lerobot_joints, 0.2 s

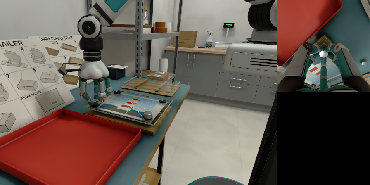R joints -38 52 81 0 47 127, 555 386 62, 0 0 -100, 1 -100 0, 21, tips 0 -19 145, 17 -5 146, 10 15 146, -11 15 145, -18 -6 145. Torso joints 763. Base. Camera 116 820 315, 48 -81 -34, -86 -51 3
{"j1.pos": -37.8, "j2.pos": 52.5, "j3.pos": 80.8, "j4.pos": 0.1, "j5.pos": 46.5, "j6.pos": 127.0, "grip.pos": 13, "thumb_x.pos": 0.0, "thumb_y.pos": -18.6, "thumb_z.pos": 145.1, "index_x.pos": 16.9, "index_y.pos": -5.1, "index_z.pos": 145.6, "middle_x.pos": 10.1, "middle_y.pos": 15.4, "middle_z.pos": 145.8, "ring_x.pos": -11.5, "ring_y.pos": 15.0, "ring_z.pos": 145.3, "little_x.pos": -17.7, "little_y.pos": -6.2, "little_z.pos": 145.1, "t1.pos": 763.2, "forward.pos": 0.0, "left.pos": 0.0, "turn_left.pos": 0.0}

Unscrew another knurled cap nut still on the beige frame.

{"j1.pos": -37.9, "j2.pos": 52.2, "j3.pos": 81.1, "j4.pos": 0.0, "j5.pos": 46.6, "j6.pos": 101.0, "grip.pos": 4, "thumb_x.pos": 0.0, "thumb_y.pos": -11.1, "thumb_z.pos": 141.1, "index_x.pos": 4.9, "index_y.pos": -2.1, "index_z.pos": 138.6, "middle_x.pos": 3.6, "middle_y.pos": 3.3, "middle_z.pos": 138.3, "ring_x.pos": -3.9, "ring_y.pos": 6.5, "ring_z.pos": 139.2, "little_x.pos": -7.1, "little_y.pos": -1.7, "little_z.pos": 139.1, "t1.pos": 763.3, "forward.pos": 0.1, "left.pos": 0.0, "turn_left.pos": 0.0}
